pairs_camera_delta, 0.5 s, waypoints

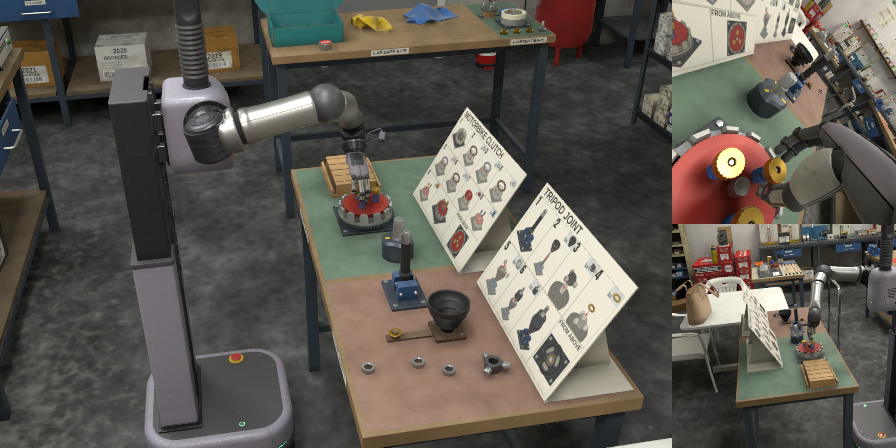R 72 -81 2115, 3 85 52, 12 52 -85, 35, tips 12 15 104, 20 63 105, 6 63 105, -8 34 55. Base. Camera 1123, -2 -86 -52

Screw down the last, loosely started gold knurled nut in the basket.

position x=+0 y=+0 z=+0 rotation rx=-2.0 ry=-60.6 rz=-36.8 grip=+1 thumb thumb_x=+0 thumb_y=+0 thumb_z=+0 index index_x=+0 index_y=+0 index_z=+0 ring ring_x=+0 ring_y=+0 ring_z=+0 | base forward=+0 left=+0 turn_left=+0.0
